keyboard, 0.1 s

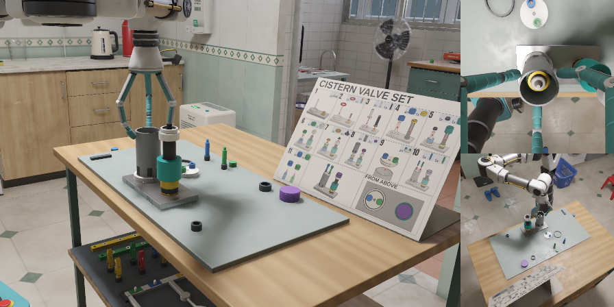R -188 294 1047, 0 100 -2, 11 -2 -99, 61, tips 0 -35 198, 33 20 199, -32 19 199. Base. Camera 1240, 1 31 95, 100 -3 0

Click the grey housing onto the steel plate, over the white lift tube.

> d1 r14 z14
